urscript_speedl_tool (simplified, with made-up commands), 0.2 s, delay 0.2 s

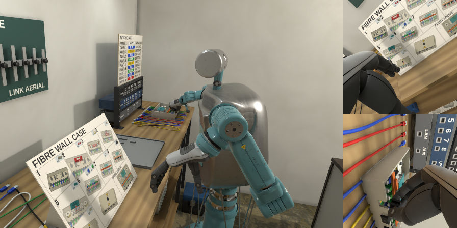R 72 509 1714, 14 67 73, -98 0 18, 9, tips 15 35 124, 21 59 125, 4 59 125. L 48 375 549, 0 100 0, 100 0 -3, 96, tips 15 12 123, 21 -106 124, 4 -106 125. Base. Camera 574, 2 30 95, 100 -8 0

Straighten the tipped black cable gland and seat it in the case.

right: speedl(in_tool([0.031, -0.001, 0.031, 0.00, 0.00, 0.00]), a=5)
right: rq_move(255)
right: set_thumb([0.000, 0.000, 0.000])
right: set_index([0.000, 0.000, 0.000])
right: set_middle([0.000, 0.000, 0.000])
left: speedl(in_tool([0.000, 0.000, 0.000, 0.00, 0.00, 0.00]), a=5)
left: rq_move(0)
left: set_thumb([0.000, 0.000, 0.000])
left: set_index([0.000, 0.000, 0.000])
left: set_middle([0.000, 0.000, 0.000])
set_base([0.000, 0.000, 0.00])
